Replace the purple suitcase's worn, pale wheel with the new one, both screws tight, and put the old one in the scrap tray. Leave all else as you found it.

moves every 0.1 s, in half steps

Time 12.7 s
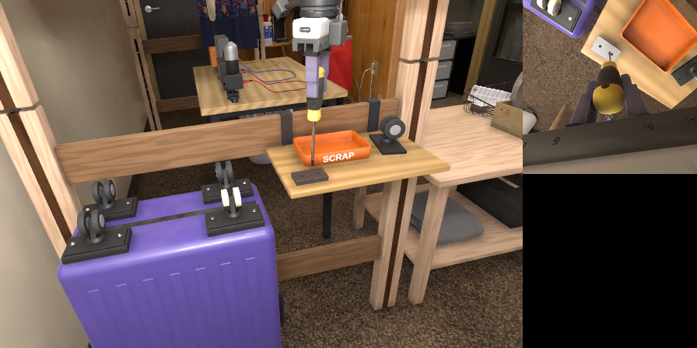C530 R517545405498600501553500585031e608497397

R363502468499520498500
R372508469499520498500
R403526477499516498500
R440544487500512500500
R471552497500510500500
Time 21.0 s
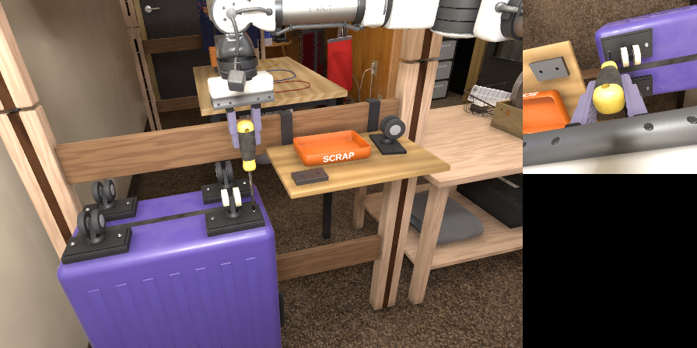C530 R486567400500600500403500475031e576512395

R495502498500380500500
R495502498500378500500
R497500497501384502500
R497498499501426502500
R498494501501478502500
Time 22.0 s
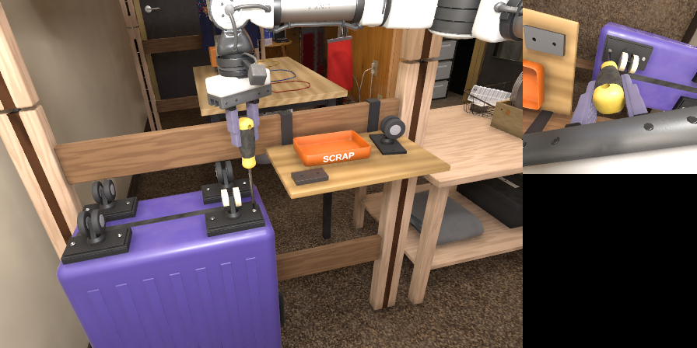C530 R485565400500600500422500437031e576512394

R504500501500624500500
R506498498500626500500
R506498498502626499500
R506498498502626499500
R505500496502626499500
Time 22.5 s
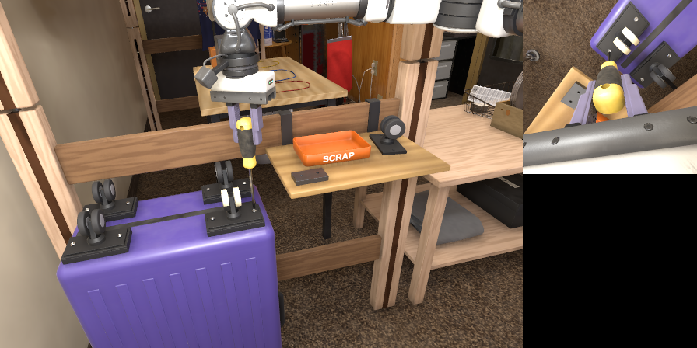C530 R486565400500600500409500541031e577510395

R504500494500626500500
R502500495500626500500
R501500496502626499500e502494499
R500500494502626499500
R500500494502624499500
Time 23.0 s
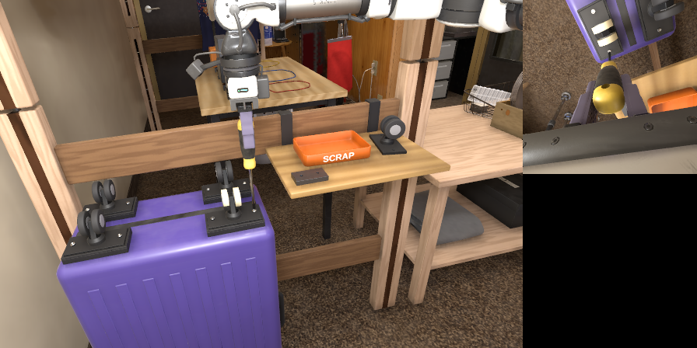C530 R487566399500600500507500600031e578507395

R499498496502626499500
R496498495500626500500
R494500496500626500500
R495500498502626499500
R496500499502626499500
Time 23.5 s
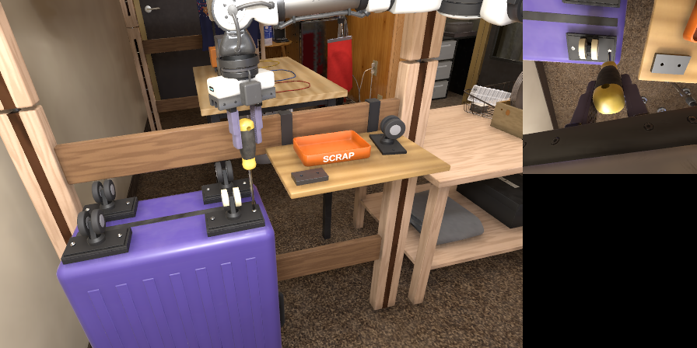C530 R486566398500600500592500539031e577504394

R494498500502624499500e494492496
R494500500502616499500
R496506499500576500500
R500510500500532500500
R503510501
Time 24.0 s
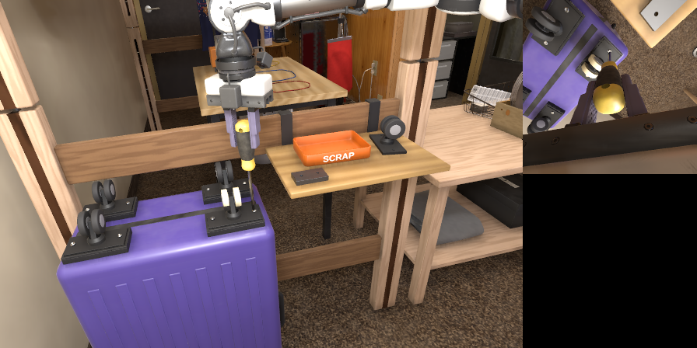C530 R485566398500600500593500463031e576503393

hold
hold
R502502499498452501500
R504504499498402501500
R506504498498376501500
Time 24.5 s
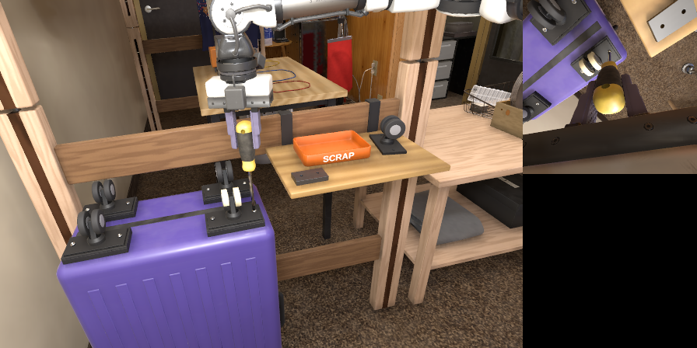C530 R486567398500600500600500494031e576504393

R506504500498372501500
R505504502498372501500
R505504502498372501500
R503504503498372501500
R504504505498372501500
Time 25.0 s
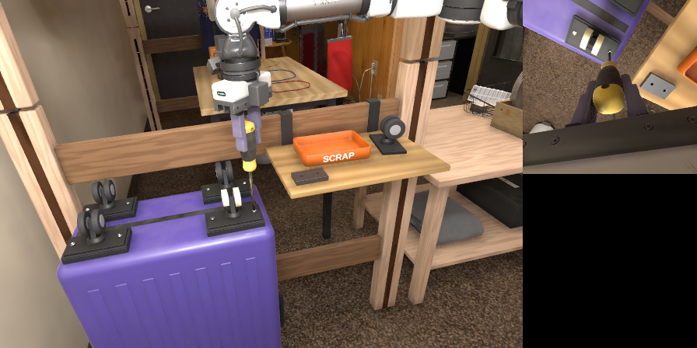C530 R487567398500600500550500586031e578507394

R502504506497372499500
R502504506498374501500
R499504504500374500500
R498502505498372501500
R496502506499372498500
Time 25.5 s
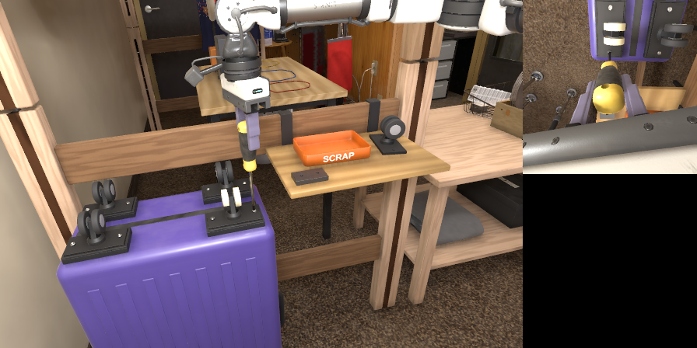C530 R487567399500600500445500584031e578509395

R496502506498372501500
R497502503498372501500
R494502502500372500500
R494502500500374500500
R494502500500374500500
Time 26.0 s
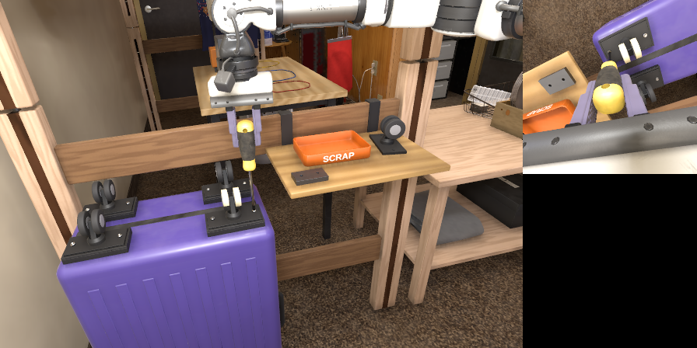C530 R486567400500600500401500488031e576511395

R496502499498374501500
R495502498498374501500
R495502498500374500500
R496502495500382500500
R497498497500422500500
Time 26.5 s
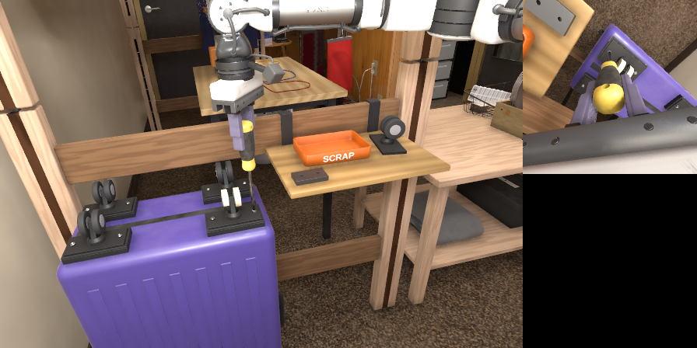C530 R485567399500600500465500406031e575513394

R500494500501476502500
R501492502501544502500
R501492504501594502500
R504496505500620500500
R506498504500624500500
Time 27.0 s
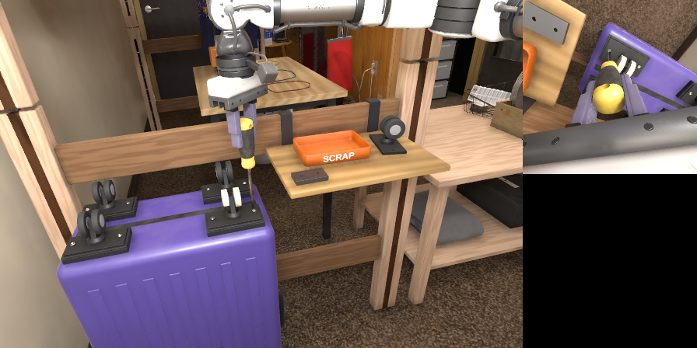C530 R485566400500600500431500428031e576511394

R505500502502626499500
R504500501502626499500e503500501
R504500501500626500500
R506500500500626500500
R506498498500626500500
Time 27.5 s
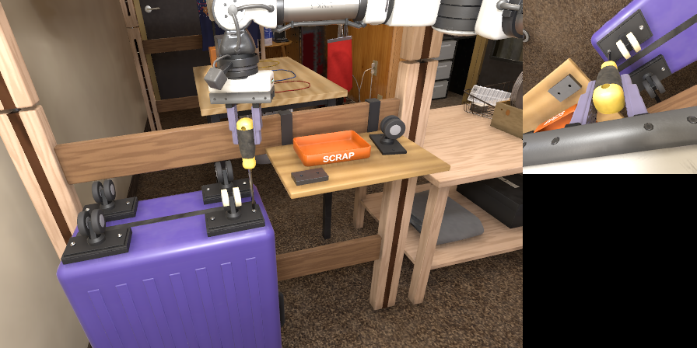C530 R486566400500600500404500529031e577511395

R505498496502624499500
R504500494502624499500
R502500495500626500500
R502500495500626500500
R501498496500626500500
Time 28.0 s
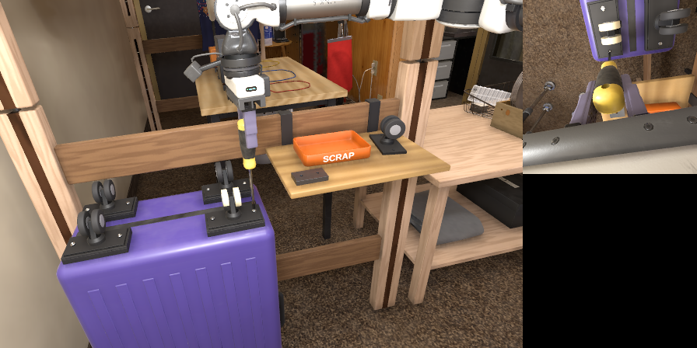C530 R487566399500600500482500598031e578508395

R500500494502626499500
R498500494502626499500
R496500495502626499500
R494498496500626500500
R495498498500626500500
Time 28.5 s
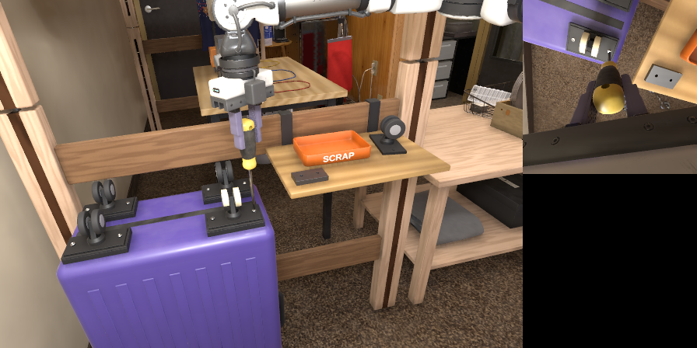C530 R486566398500600500580500560031e577504394

R495500498502626499500
R496500499502626499500
R494500500502616499500e494494496
R496506501500576500500
R498512501500532500500
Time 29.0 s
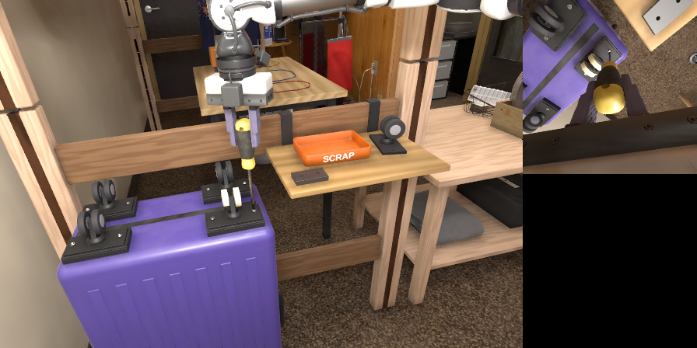C530 R485566398500600500595500467031e576502393

hold
hold
R502504499500450500500
R504504499498402501500
R506504500498376501500
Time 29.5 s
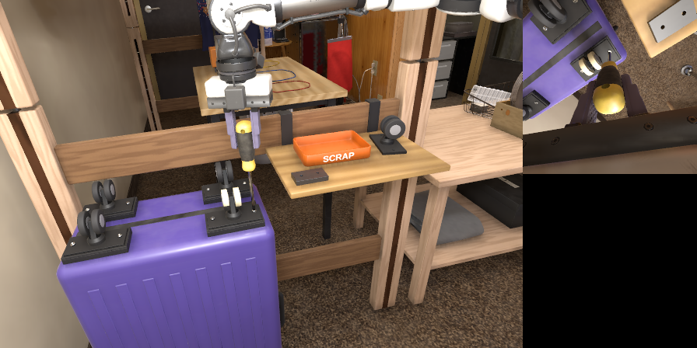C530 R485567398500600500599500485031e576503393

R506504500498372501500
R505504502498372501500
R505504502498372501500
R504504505498372501500
R504504505498372501500
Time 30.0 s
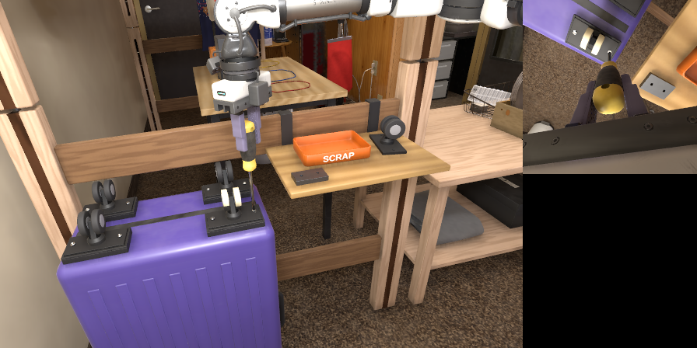C530 R487567398500600500549500587031e578506394

R502504506498372501500
R502504506500372500500
R499504504500372500500
R498504505499372498500
R496504506497372499500
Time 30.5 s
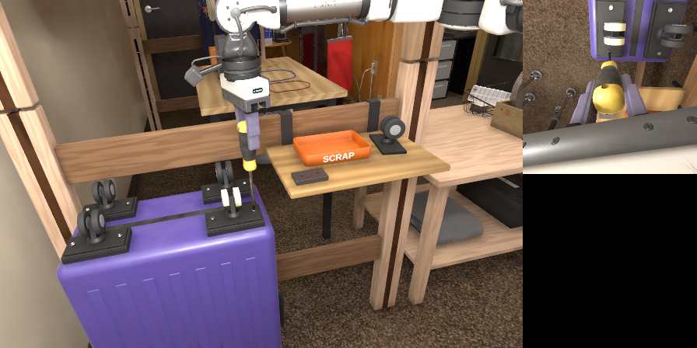C530 R487567399500600500445500583031e578509395

R496504506498372501500
R497504503498372501500
R494504502500372500500
R494504500500372500500
R494504500498372501500
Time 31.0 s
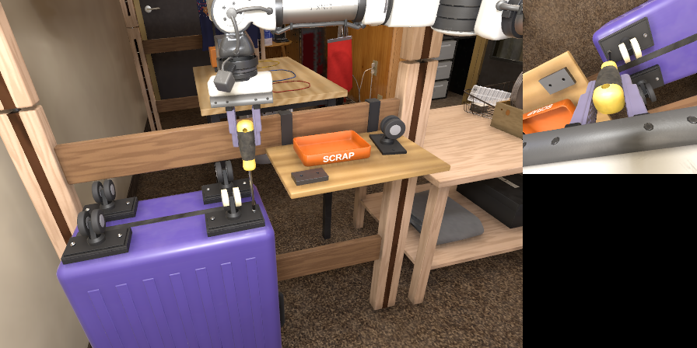C530 R486567400500600500400500499031e576511395

R496504499498372501500
R495504498498372501500
R494504496500372500500
R496502495500380500500
R497498497500422500500
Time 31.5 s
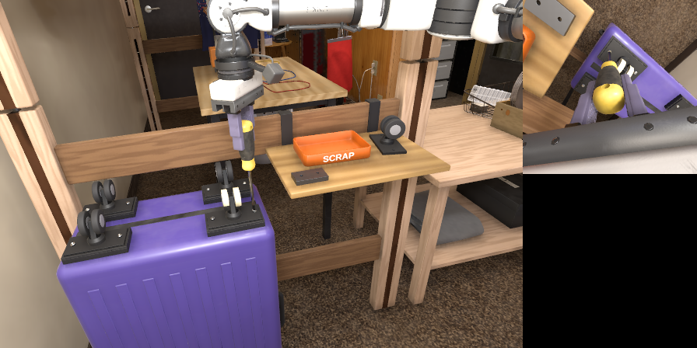C530 R485567399501600500456500410031e575512394

R500496500498474501500
R501492504501542502500
R503492503501594502500
R503496503502620499500
R503500503500624500500
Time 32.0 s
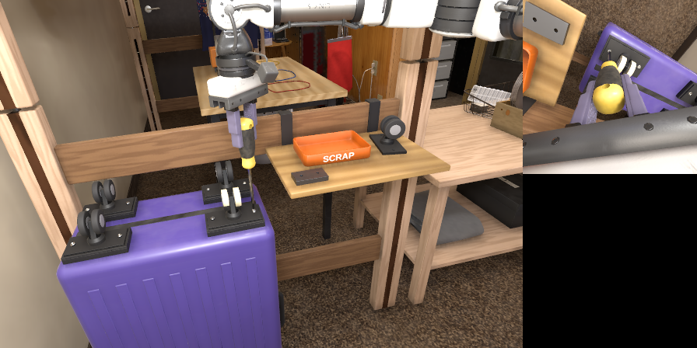C530 R485565400500600500439500420031e576511394

R505498502500626500500
R507498502500626500500
R506498500502626499500e507498502
R506500498502626499500
R506500498500626500500
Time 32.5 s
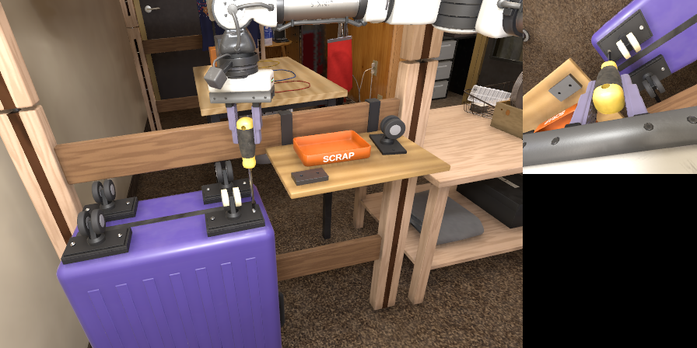C530 R486565400500600500404500529031e577510395

R506500498500624500500
R503500497500624500500
R502500495502626499500
R500498494502626499500
R500498494502626499500
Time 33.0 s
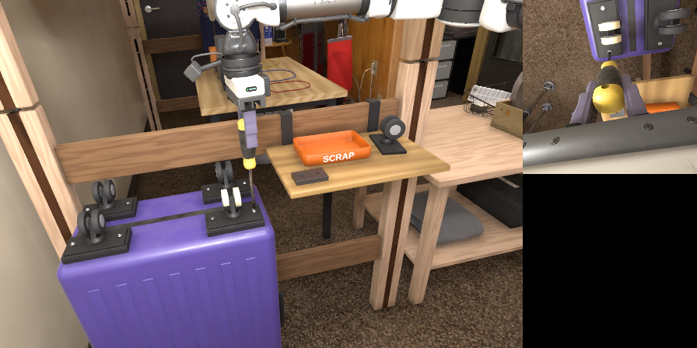C530 R487565399500600500482500598031e578507395

R500500494500626500500
R499500496500626500500
R497500497500626500500
R496500495502626499500
R495500498502626499500
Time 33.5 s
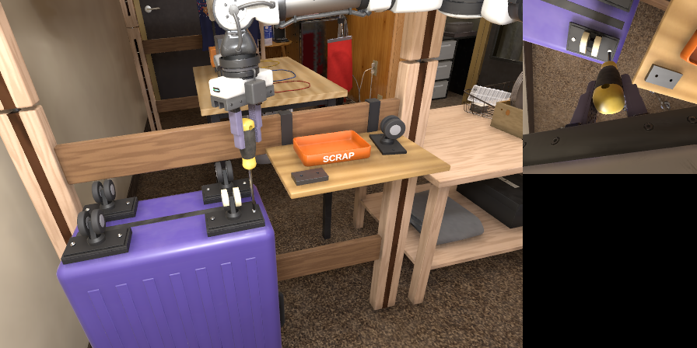C530 R487566398500600500580500560031e577504394

R495498498502626499500
R494498500500626500500
R494500500500616500500e492494496
R496506501500576500500
R500512500
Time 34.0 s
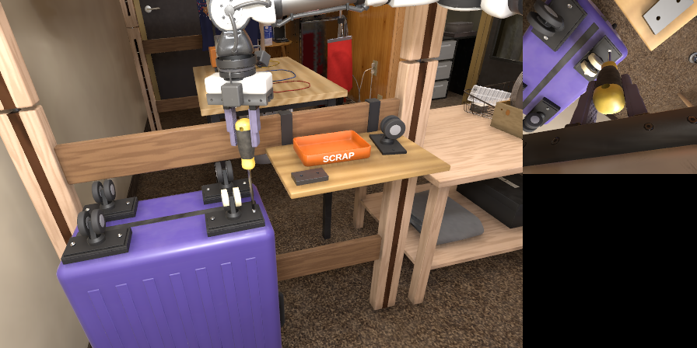C530 R485566398500600500595500467031e576501393

R500510500500506500500
hold
R500504500500500500500
hold
R500504500500492500500
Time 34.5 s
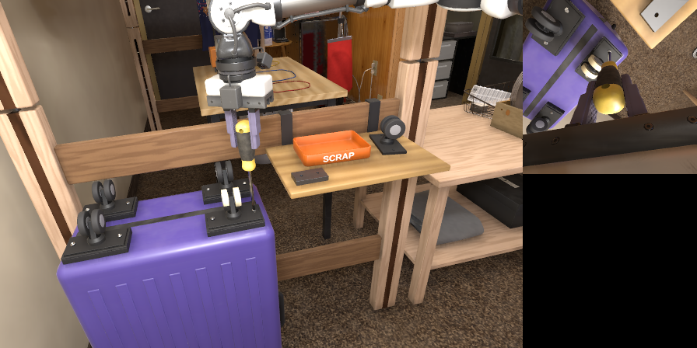C530 R485566398500600500594500465031e576501393

R502504499498450501500
R504504499498404501500
R506504500498378501500
R506504500498374501500
R505504502498372501500
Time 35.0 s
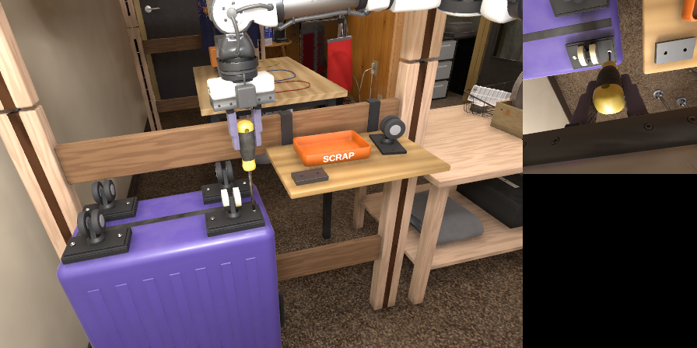C530 R486566398500600500592500538031e577504394

R505504502498372501500
R504504505498372501500
R504504505498372501500
R502504506498372501500
R502504506498372501500
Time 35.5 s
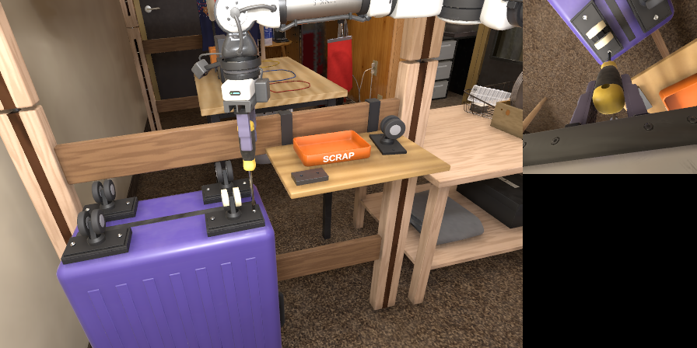C530 R487566399500600500508500600031e578507395

R500504506498372501500
R498504505500372500500
R498504505500372500500
R495504504500372500500
R495504504498372501500
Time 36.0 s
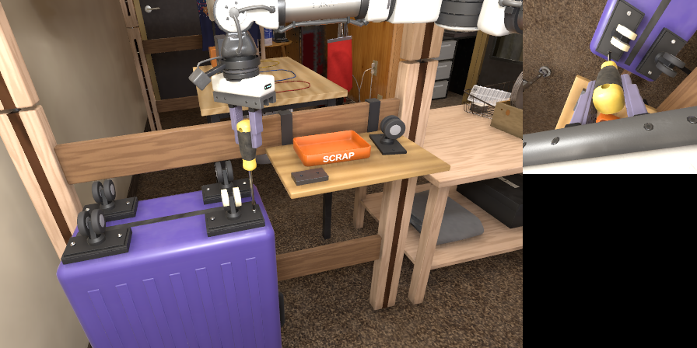C530 R487566400500600500414500552031e577509395

R494504502498372501500
R494504502498372501500
R494504500500372500500
R493504498500372500500
R495504498500372500500
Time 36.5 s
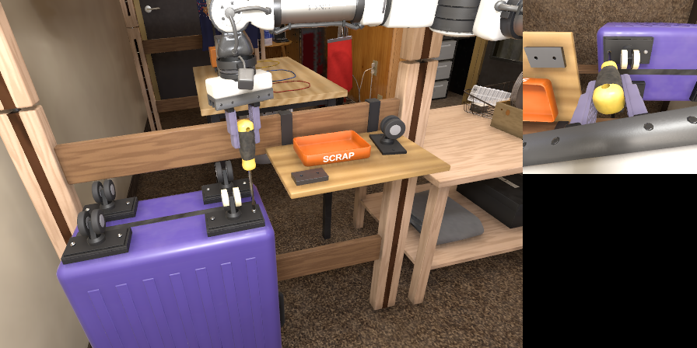C530 R485566400500600500415500447031e575511394

R497504497498372501500
R497502497498380501500
R497500497498422501500
R499496498500474500500
R501492502501542502500
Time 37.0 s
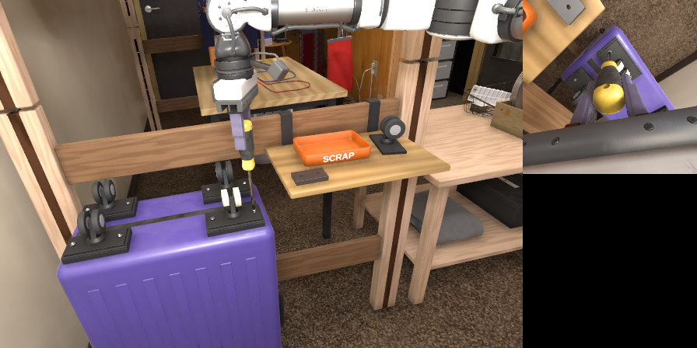C530 R484566399501600500476500403031e575512394

R503492503501594502500
R504496505500620500500
R504500505502624499500
R505498502502626499500
R507498502502626499500e507498502
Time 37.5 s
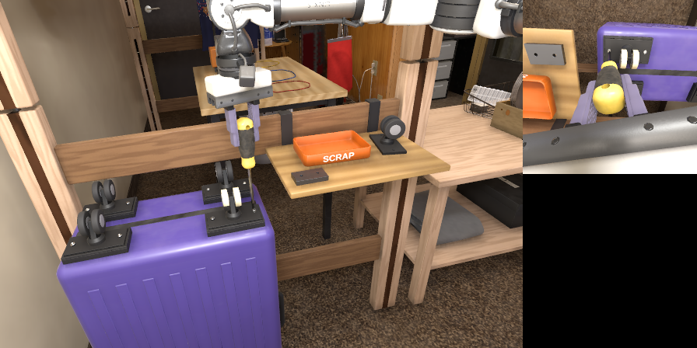C530 R485565400500600500407500464031e576510394

R506500500500626500500
R506502498500626500500
R506500498500626500500
R505498496502624499500
R503498497502624499500
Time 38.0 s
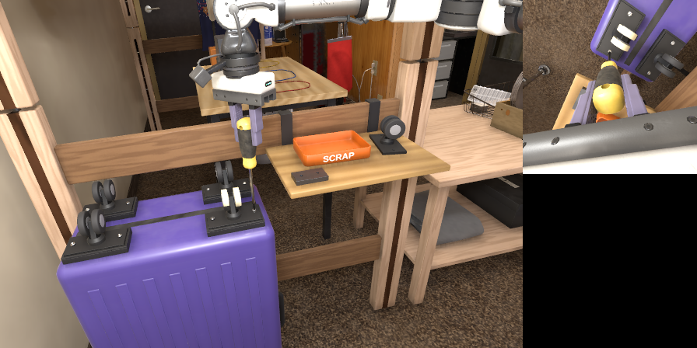C530 R487565400500600500426500567031e577509395

R502500495502626499500
R502500495500626500500
R500500494500626500500
R498498494502626499500
R498498494502626499500
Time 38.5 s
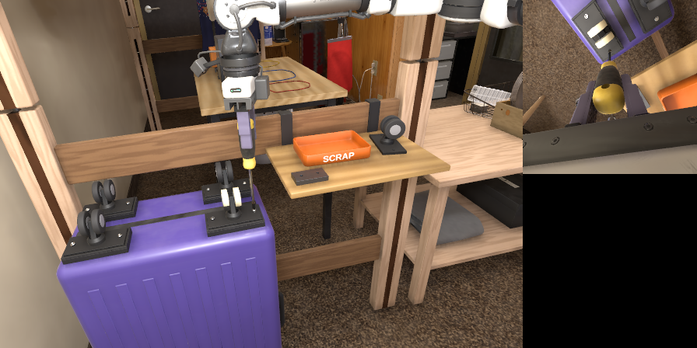C530 R487565398500600500526500596031e578505394

R499500496502626499500
R497500497502626499500
R495500498502626499500
R493498498502626499500e494492496
R494500500500626500500
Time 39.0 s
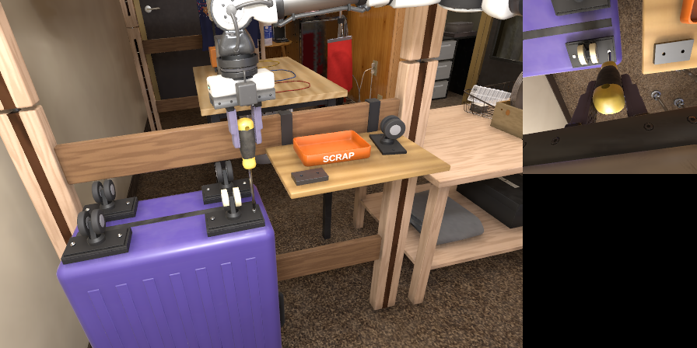C530 R486565398500600500598500520031e576502393

R494502500500616500500
R498506501502576499500
R500510500502532499500
R500508500
hold
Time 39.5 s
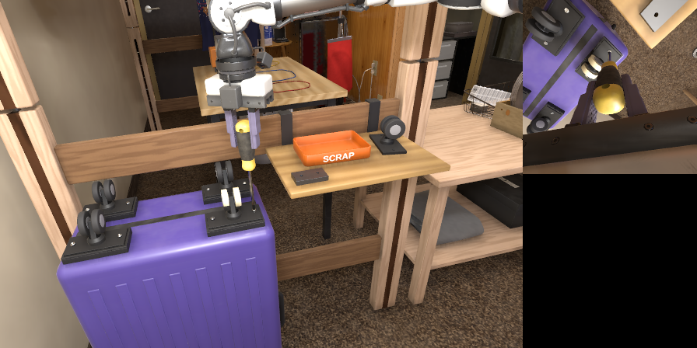C530 R485566398500600500593500464032e575501392

hold
R504504499498450501500
R506504498498400501500
R506504500498374501500
R504504501498374501500
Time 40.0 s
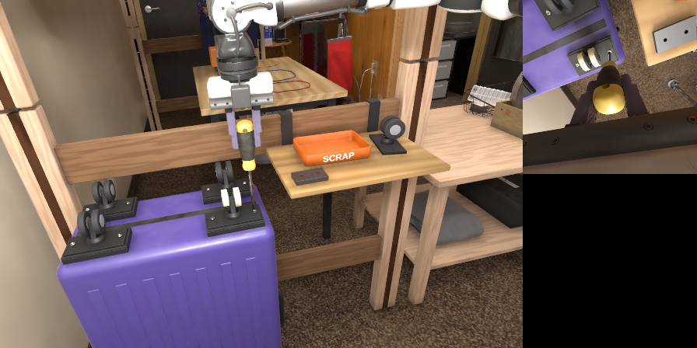C530 R486566397500600500599500517031e576502393

R505504502498372501500
R505504502498372501500
R504504505498372501500
R504504505498372501500
R502504506498372501500
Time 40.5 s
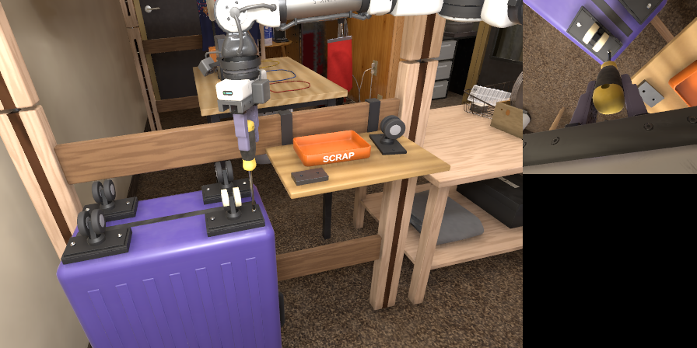C530 R487566398500600500529500596031e578506394

R500504506500372500500
R499504504500372500500
R498504505498372501500
R498504505498372501500
R496504506498372501500
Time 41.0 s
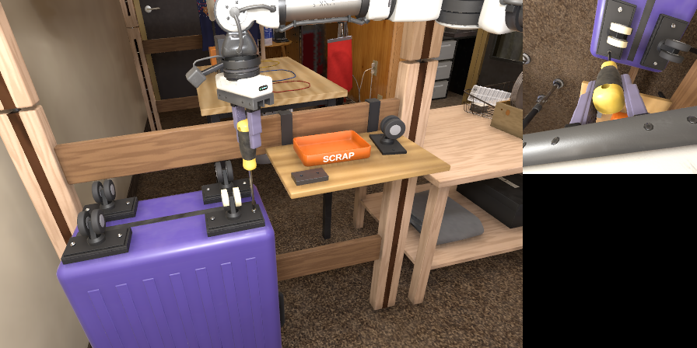C530 R487566400500600500436500577031e578509395

R495504504500372500500
R494504502500372500500
R494504500500372500500
R494504500498372501500
R494504500498372501500
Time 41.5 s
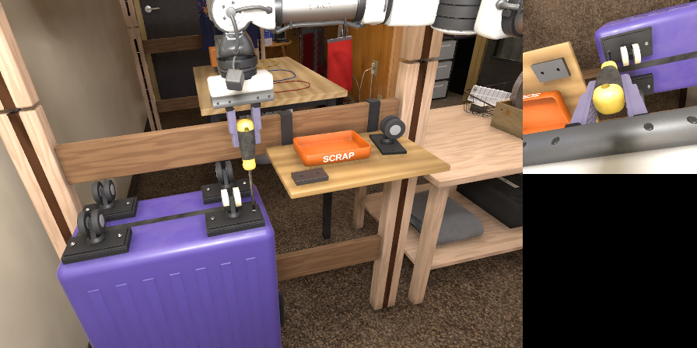C530 R486566400500600500406500467031e576511394

R495504498498372501500
R494504496500372500500
R496504495500380500500
R497500497500420500500
R500496500501474502500
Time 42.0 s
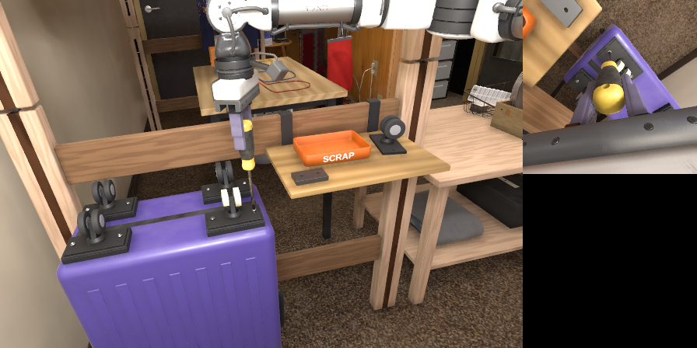C530 R484566399501600500475500403031e575512394

R501494502501542502500
R501492504501592502500
R504494505500618500500
R506498504500624500500
R505500502502626499500
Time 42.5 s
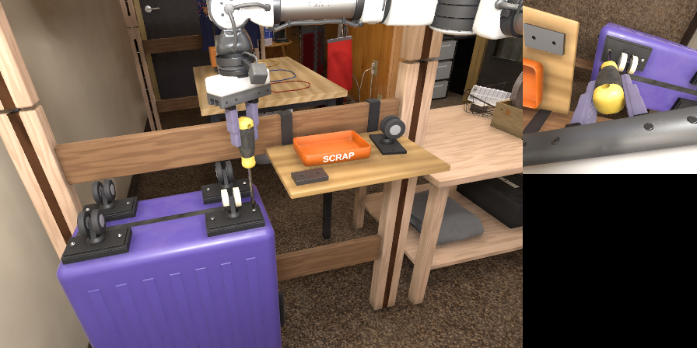C530 R485565400500600500417500444031e576510394

R506500500502626499500
R506500500500626500500
R506500500500626500500e507498502
R504498499500626500500
R503498497502626499500
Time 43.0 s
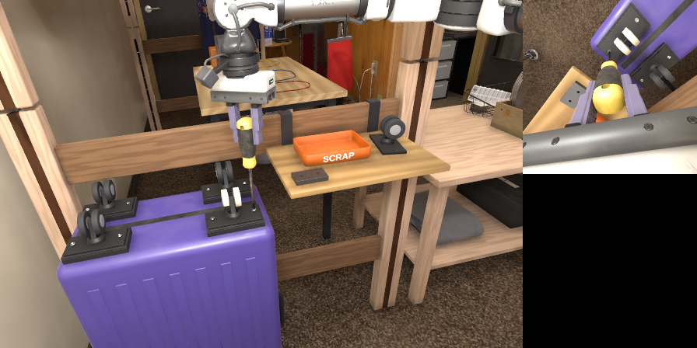C530 R487565400500600500413500549031e577509395

R505498496502626499500
R504500494502626499500
R502502495500626500500
R500500494500626500500
R498498494502626499500
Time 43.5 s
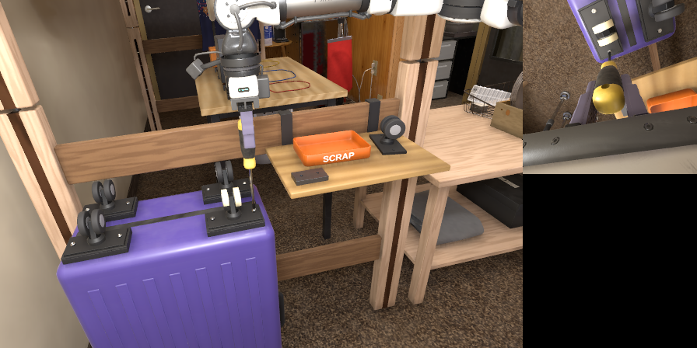C530 R487565399500600500505500600031e578506394

R498498494502624499500
R497500497502624499500
R497500497500626500500e495492498
R495500498500626500500
R495500498502626499500
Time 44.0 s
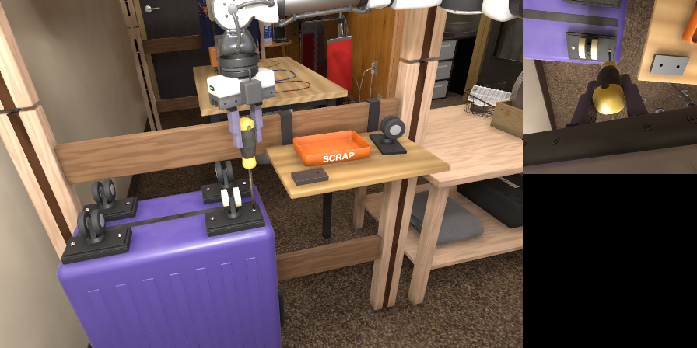C530 R486565398500600500586500551031e577502393

R494500500502626499500
R494500500502618499500
R496504501500576500500
R500510500500532500500
R502510499
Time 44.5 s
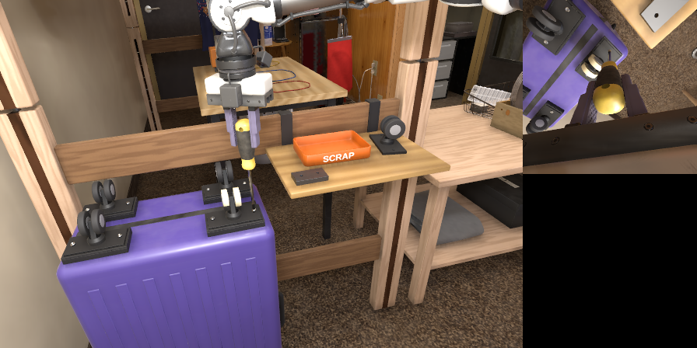C530 R485566398500600500594500465032e575500392

hold
hold
hold
R502504499500454500500
R504504499498410501500
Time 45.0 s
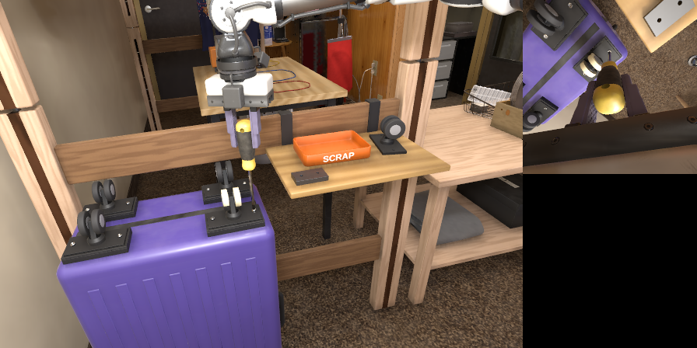C530 R485566397500600500598500483031e576500392

R504504501498386501500
R504504501498384501500
R504504501498382501500
R505504502498382501500
R505504502498382501500
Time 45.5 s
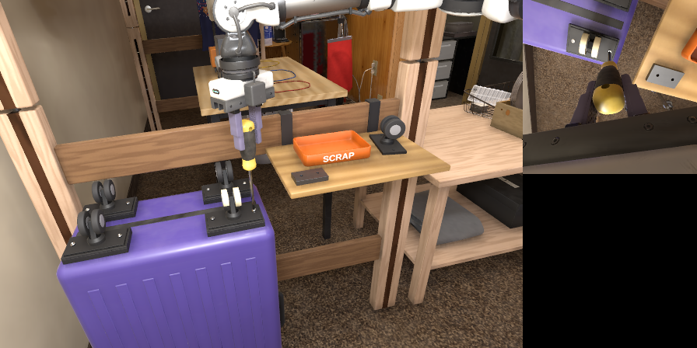C530 R487566398500600500568500574031e577503394

R503504503500384500500
R501504504500384500500
R502504506497382499500
R500504506498382501500
R500504506498382501500
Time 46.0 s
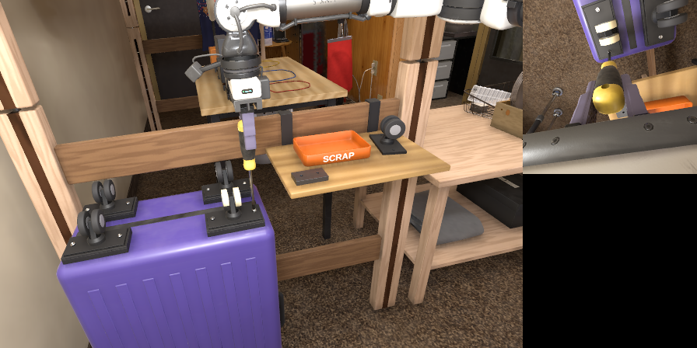C530 R487566399500600500474500596031e578506394

R498504505498384501500
R498504505500392500500
R499504503500428500500
R500504500500468500500
R500504500
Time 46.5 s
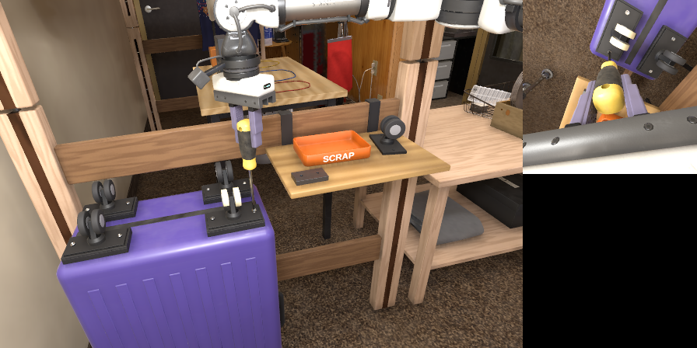C530 R487566400500600500423500564031e577508395

hold
R500502500
R500492500500504500500
R500478500500516500500
R502458499500554500500
R503444497500594500500
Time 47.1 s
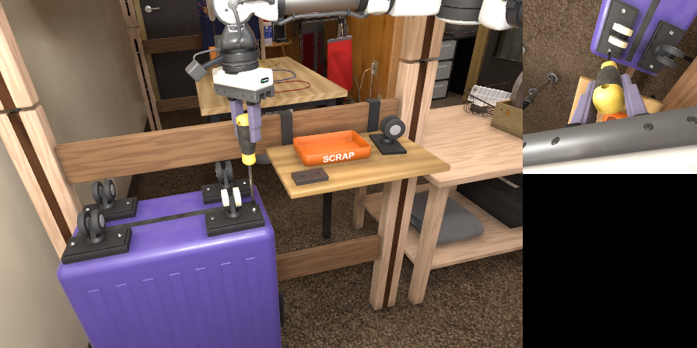C530 R487562400500600500434500575031e577506394

R500438494502618499500
R493440492502624499500
R477450489502624499500
R462460488502624499500
R448476484502624499500
